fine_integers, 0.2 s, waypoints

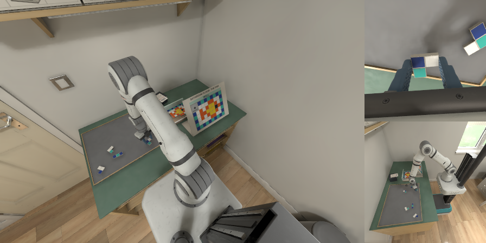R 495 44 56, -13 -4 -99, 33 -94 0, 43. Base. Head -36 51. Camera -16 107 827, 51 -37 -78, -58 -81 0
49493,4419,5588,30694,5174,-2165,4274,0,0,0,-6212,8903

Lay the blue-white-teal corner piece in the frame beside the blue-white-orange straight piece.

52592,-1094,6473,30861,4121,-2239,3964,-9,0,1,-6205,8900
